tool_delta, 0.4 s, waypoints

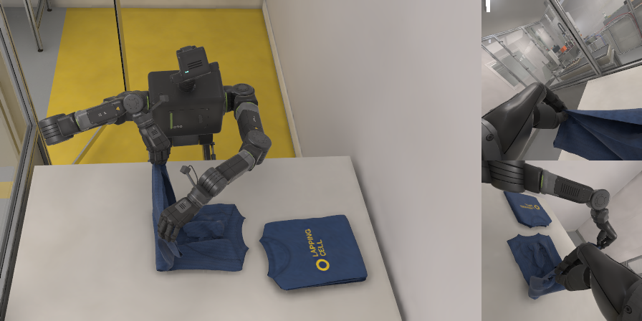R -166 1387 1178, 7 99 -8, 65 -11 -75, 0, tips 13 39 125, 22 52 126, 3 50 127, -12 47 121, -28 49 109. L -133 1386 872, -33 90 -30, 66 44 61, 0, tips 15 -43 124, 19 -55 126, 6 -49 126, -13 -47 122, -27 -49 110. Base. Camera 2465, 6 76 65, 100 -8 0

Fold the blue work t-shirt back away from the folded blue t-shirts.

R505505501500500498500t504520493i498490496m502492496r500500500l500501500 L491508495500499498500t505467482i499521490m499511494r500500500l500500500 B500500491
